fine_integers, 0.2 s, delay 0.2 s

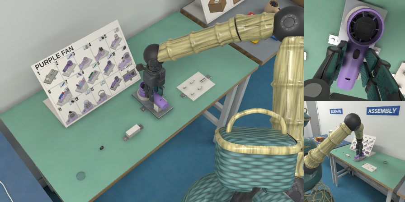R 676 -75 72, 1 0 -100, 26 -97 0, 37. Base. Camera -123 335 1189, 54 -27 -79, -44 -90 0
67649,-7450,7249,-31144,-4070,-132,3691,0,0,0

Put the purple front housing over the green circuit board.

67658,-7479,6131,-31187,-3939,54,3106,9,3,2
